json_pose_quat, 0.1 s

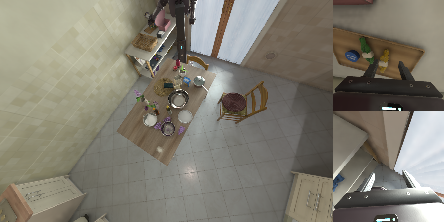R 402 -212 147, 53 5 -85, 9 -100 0, 80. L 419 574 81, 25 12 -96, -78 62 -13, 58. Base. Camera -2033 103 1544, 36 14 -92, -4 -99 -16
{"right": {"position": [0.402, -0.212, 0.147], "rotation": [0.012, -0.961, -0.042, -0.274], "gripper": 0.080}, "left": {"position": [0.419, 0.574, 0.081], "rotation": [0.140, -0.439, 0.888, -0.003], "gripper": 0.058}, "base": [0.000, 0.000, 0.000]}

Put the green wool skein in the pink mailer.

{"right": {"position": [0.401, -0.213, 0.147], "rotation": [0.012, -0.961, -0.042, -0.275]}, "left": {"position": [0.462, 0.548, 0.089], "rotation": [0.146, -0.457, 0.876, 0.044]}}
